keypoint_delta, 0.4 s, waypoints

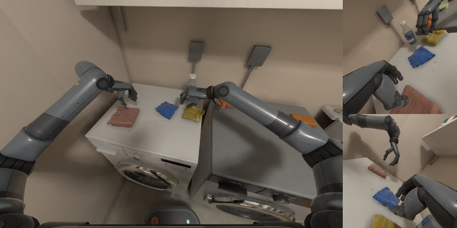R 79 416 482, -39 90 18, -82 -43 39, 22, tips 17 28 124, 25 66 124, 6 66 125, -14 65 121. L -224 388 471, 0 100 -1, -56 -1 -83, 41, tips 16 -18 123, 26 -76 124, 6 -76 124, -15 -76 121. Base. Head 0 46. Camera 1366, 0 72 70, 100 0 0

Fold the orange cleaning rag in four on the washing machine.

R560457446532506504548509541t500500499i500499500m500500500r500500500 L500500500t500500500i500500500m500500500r500500500 B500500500
